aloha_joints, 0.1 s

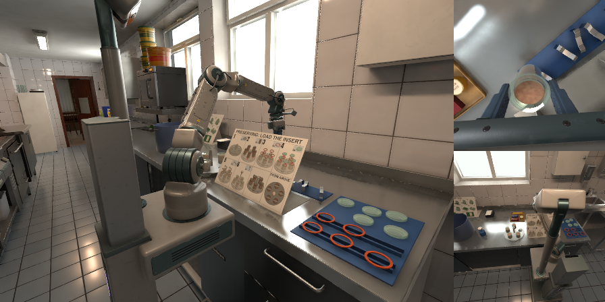R joints -38 39 -47 82 27 67 23, 636 74 190, 6 -5 -100, -57 -83 1, 58. Torso joints 564. Base. Camera -233 -610 429, 59 76 -25, 79 -62 -3
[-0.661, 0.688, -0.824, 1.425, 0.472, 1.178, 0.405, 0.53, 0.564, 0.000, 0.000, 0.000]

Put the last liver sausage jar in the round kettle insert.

[-0.790, 0.676, -0.851, 1.416, 0.461, 1.214, 0.572, 0.43, 0.563, 0.000, 0.000, 0.000]
